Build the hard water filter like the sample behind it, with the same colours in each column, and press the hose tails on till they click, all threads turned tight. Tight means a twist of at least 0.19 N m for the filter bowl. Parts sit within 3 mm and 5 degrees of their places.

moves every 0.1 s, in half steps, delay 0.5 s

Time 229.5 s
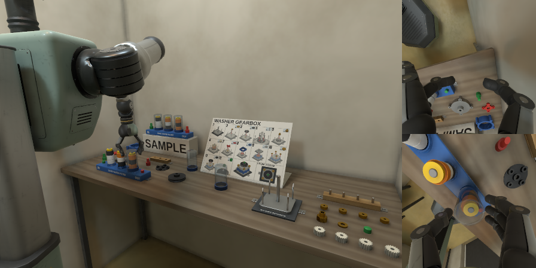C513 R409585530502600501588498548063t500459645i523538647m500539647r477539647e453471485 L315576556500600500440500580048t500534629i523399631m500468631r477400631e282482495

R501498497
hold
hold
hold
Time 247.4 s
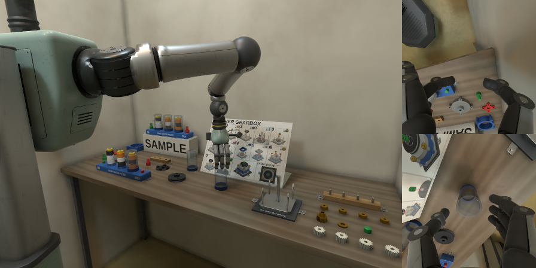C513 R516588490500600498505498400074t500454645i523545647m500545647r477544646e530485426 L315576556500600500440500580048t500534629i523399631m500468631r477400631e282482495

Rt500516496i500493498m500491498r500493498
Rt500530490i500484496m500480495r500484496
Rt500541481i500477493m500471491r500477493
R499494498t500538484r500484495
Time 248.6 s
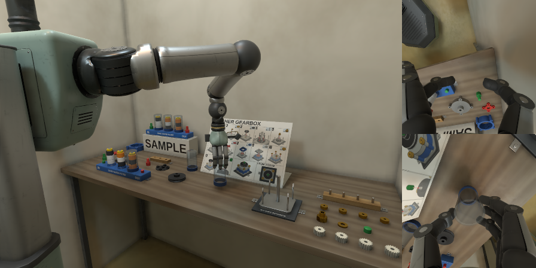C513 R515587490500600498506498400047t500468644i523527646m500533647r477521645e530486426 L315576556500600500440500580048t500534629i523399631m500468631r477400631e282482495

R403470538500470500500t500528491m500474493e449462574
R401470539500470500500e440452573
R403470538501472502500e437462568
R400470540501470502500t500527491i500484496r500492498
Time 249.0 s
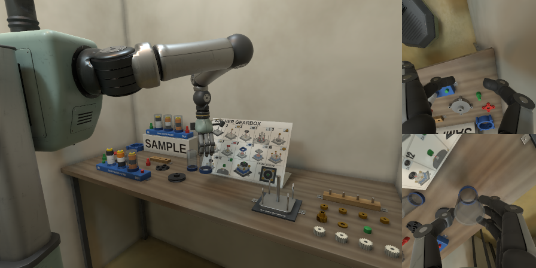C513 R498576497501600498526498403048t500468644i523527646m500533647r477521645e526480436 L315576556500600500440500580048t500534629i523399631m500468631r477400631e282482495

R403472538500470500500m500475493
R401472539501470502500
R404472536501472502500t500527492
R403470537503470501500
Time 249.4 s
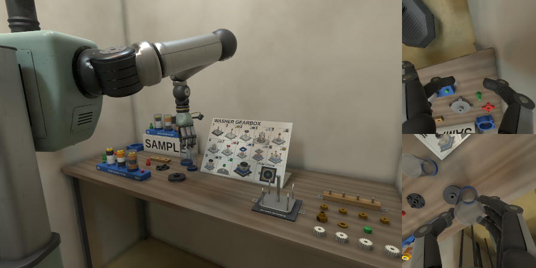C513 R476570506501600498547498412048t500467644i523527646m500533647r477521645e515473451 L315576556500600500440500580048t500534629i523399631m500468631r477400631e282483495

R403470538502470499500e409476547
R401470539500470500500e395460540
R401470539501470502500e395466533
R405470538503472501500t500526492i500485496r500493498e401482528
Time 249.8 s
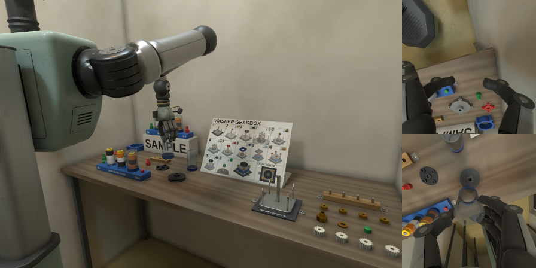C513 R454564515501600499566498425048t500467644i523527646m500533647r477521645e500467465 L315576556500600500440500580048t500534629i523399631m500468631r477400631e282483495

R405470538502470499500
R405472538500470500500
R403482538501470502500
R409494536503472501500
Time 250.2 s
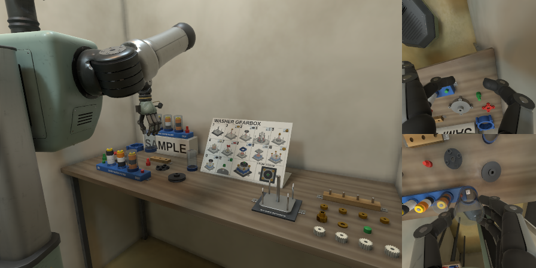C513 R432558524501600499582498442048t500467644i523526646m500532647r477521645e480461475 L315576556500600500440500580048t500534629i523399631m500468631r477400631e282483495

R419514530502472499500
R436532523502474499500
R464534513501482502500
R488528503501488502500
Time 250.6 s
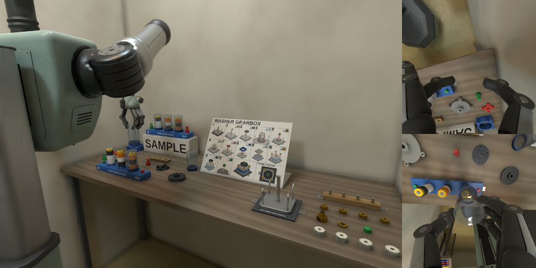C513 R410551533502600499593498462048t500467644i523526646m500532647r477521645e457458480 L315576556500600500440500580048t500534629i523399631m500468631r477400631e282482495

R502518499503490501500
R505514496500490500500
R502510495500490500500t500525492i500486496m500476493
R500510496500488500500
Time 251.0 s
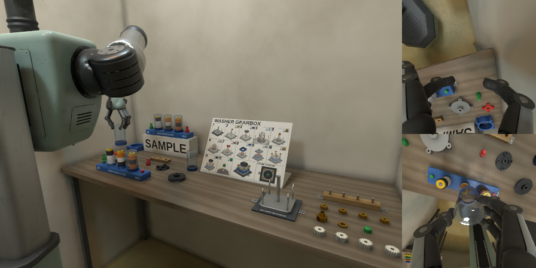C513 R392555540502600500598498482048t500467644i523526646m500532647r477521645e436463482 L314576556500600500440500580048t500534629i523399631m500468631r477400631e282482495

R501510497500488500500
R503510497500490500500
R503508497502490499500
R503508497501490502500
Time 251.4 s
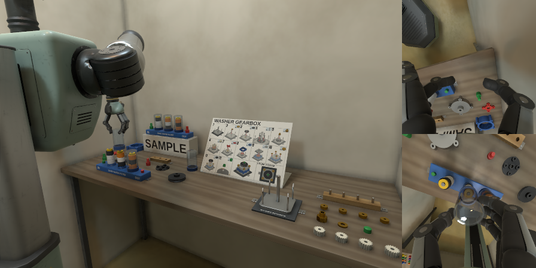C513 R390560541502600500600498491048t500467644i523526646m500532647r477521645e434466483 L315576556500600500440500580048t500534629i523399631m500468631r477400631e282482495

R503508497501490502500
R503510497500488500500
R501516497500484500500
R500522496500480500500e494526507
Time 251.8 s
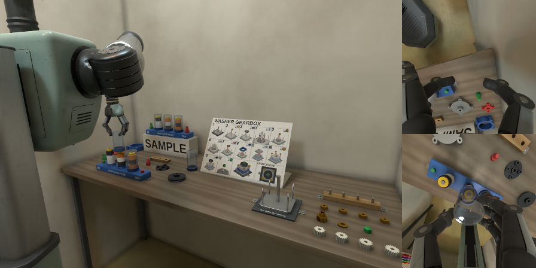C513 R390562541502600500600498500048t500467644i523526646m500532647r477521645e434467483 L314576556500600500440500580048t500534629i523399631m500468631r477400631e282482495

R502526495500474500500e499532509
R506526498500474500500e499532509
R503528497500472500500e494528507
R503528497500472500500e492528506
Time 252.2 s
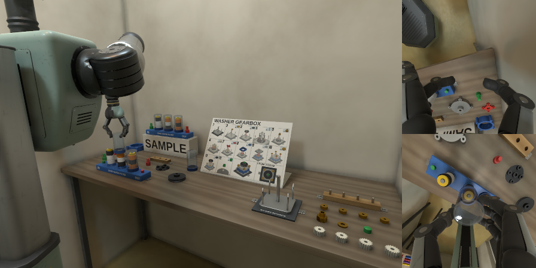C513 R390565541502600501600498508048t500467644i523526646m500532647r477521645e434467483 L315576556500600500440500580048t500534629i523399631m500468631r477400631e282482495

R503528497502472499500e494530507
R501526497502474499500
R503524497500476500500
R503520497500480500500
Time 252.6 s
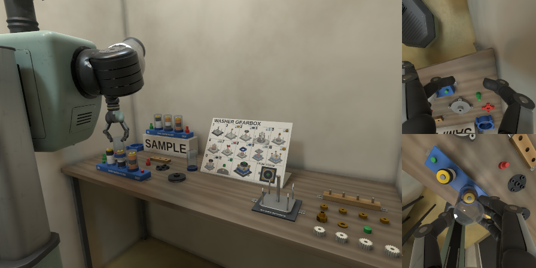C513 R390571541501600501597498526048t500467644i523526646m500532647r477521645e435472485 L315576556500600500440500580048t500534629i523399631m500468631r477400631e282482495

hold
R502500495500498500500
hold
hold
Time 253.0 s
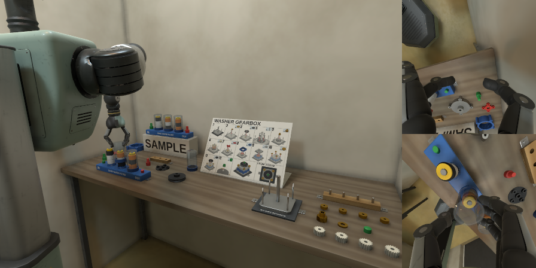C513 R390577542502600502589498546048t500467644i523526646m500532647r477521645e435477486 L315576556500600500440500580048t500534629i523399631m500468631r477400631e282482495

hold
hold
R503498497
R505498496
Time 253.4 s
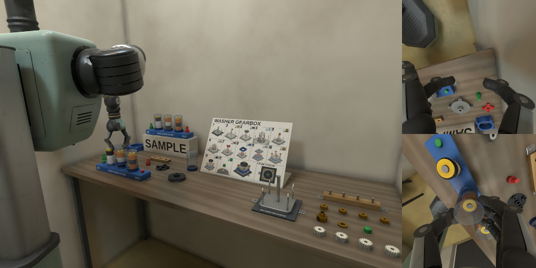C513 R390580541502600501584498554048t500467644i523526646m500532647r477521645e434478486 L315576556500600500440500580048t500534629i523399631m500468631r477400631e282482495

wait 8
R503500497
R503504497
R504508498
R501508497
R501508497
R501508497
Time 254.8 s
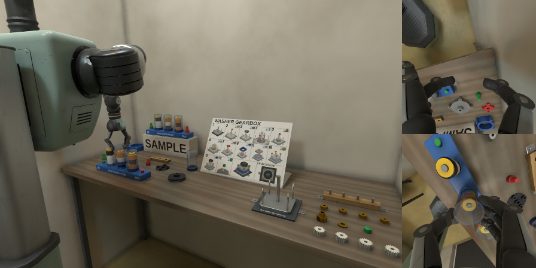C513 R391580541502600501584498554048t500467644i523526646m500532647r477521645e435478486 L315576556500600500440500580048t500534629i523399631m500468631r477400631e282482495

R503508497
R502508495
R501498497
hold
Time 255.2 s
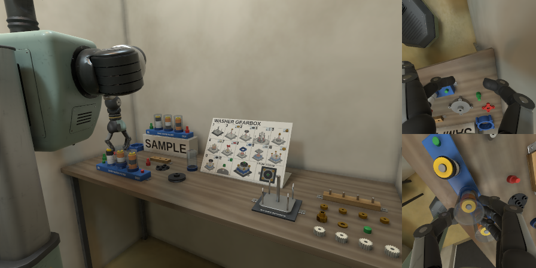C513 R391582541502600501584498554048t500467644i523526646m500532647r477521645e434479486 L315576556500600500440500580048t500534629i523399631m500468631r477400631e282482495

hold
hold
hold
hold
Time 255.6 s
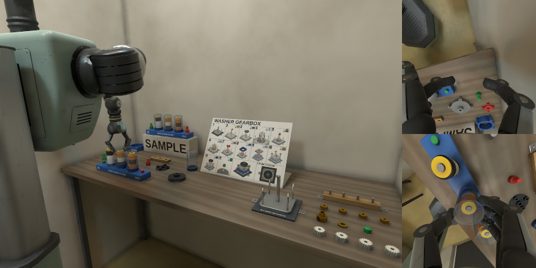C513 R391584541502600502585498553048t500467644i523526646m500532647r477521645e434480487 L315576556500600500440500580048t500534629i523399631m500468631r477400631e282482495

R501498497500508500500
R498500496501542502500
R498500496501574502500
R498502496500588500500
R498502496500592500500
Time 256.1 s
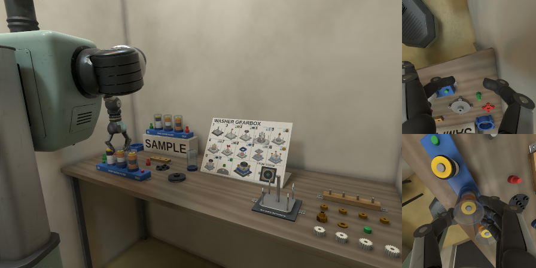C513 R391584541502600501584498553048t500467644i523526646m500532647r477521645e434480487 L315576556500600500440500580048t500534629i523399631m500468631r477400631e282482495

R498500496500592500500
R500502494500592500500
R500502494502592499500
R501500491500590500500
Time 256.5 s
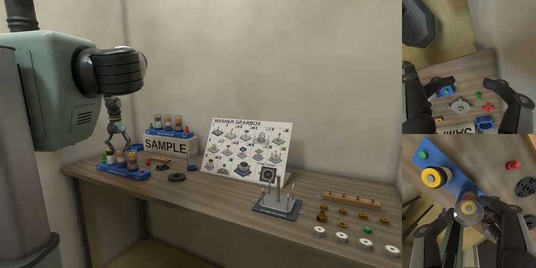C513 R391584541501600501598498518048t500467644i523526646m500532647r477521645e435483487 L315576556500600500440500580048t500534629i523399631m500468631r477400631e282482495

R501500491500592500500t500527492i500485496m500475492
R502502490500592500500
R502502488500592500500t500529492i500485496r500492498
R504500490500590500500
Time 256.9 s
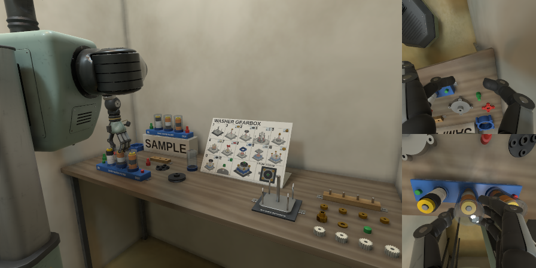C513 R390584542502600500587498451048t500467644i523526646m500532647r477521645e434488488 L315576556500600500440500580048t500534629i523399631m500468631r477400631e282482495

R504502490500592500500
R504502490500592500500
R506502489498592501500t500530491i500488497m500478494r500495498
R507502491498592501500
